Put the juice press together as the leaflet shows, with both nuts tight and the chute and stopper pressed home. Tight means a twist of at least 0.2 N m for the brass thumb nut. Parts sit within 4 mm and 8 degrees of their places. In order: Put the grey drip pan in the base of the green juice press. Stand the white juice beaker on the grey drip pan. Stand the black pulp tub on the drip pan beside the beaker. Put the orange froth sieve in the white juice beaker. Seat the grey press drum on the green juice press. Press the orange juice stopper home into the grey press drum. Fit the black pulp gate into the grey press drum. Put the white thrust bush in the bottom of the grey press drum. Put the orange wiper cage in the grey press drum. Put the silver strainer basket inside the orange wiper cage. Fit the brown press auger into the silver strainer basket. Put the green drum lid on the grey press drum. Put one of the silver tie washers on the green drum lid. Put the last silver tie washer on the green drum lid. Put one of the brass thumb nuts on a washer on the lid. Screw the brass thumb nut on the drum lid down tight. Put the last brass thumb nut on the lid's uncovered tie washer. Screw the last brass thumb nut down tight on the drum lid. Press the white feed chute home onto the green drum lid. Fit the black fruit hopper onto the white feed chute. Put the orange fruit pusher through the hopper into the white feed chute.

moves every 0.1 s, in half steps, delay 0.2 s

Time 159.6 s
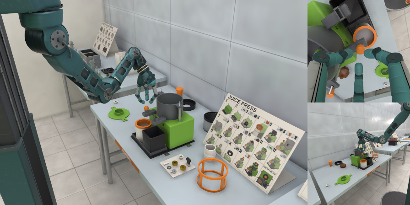C528 R486651548499600501410499544028t500478652i519511651m481511651e439620503

R575496412497476499500
R575508412499476498500
R569530417499478498500
R566548425499480498500
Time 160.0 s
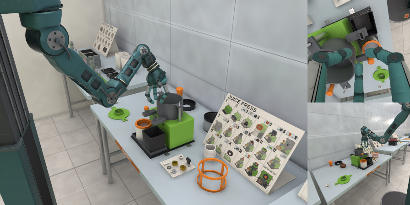C528 R501647531499600501405499530032t500476652i521512652m479512652e445623493

R559568433499482498500
R553582441499484498500
R551590444500486500500
R549592445500486500500
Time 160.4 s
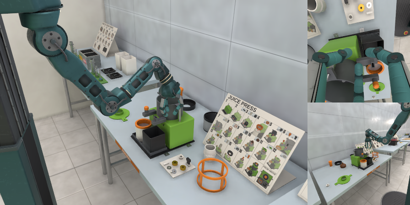C528 R515659515499600500401499515032t500476652i521512652m479512652e447626483

R547594446501486497500
R545594447501486497500
R541592451499488498500
R536586456501490497500
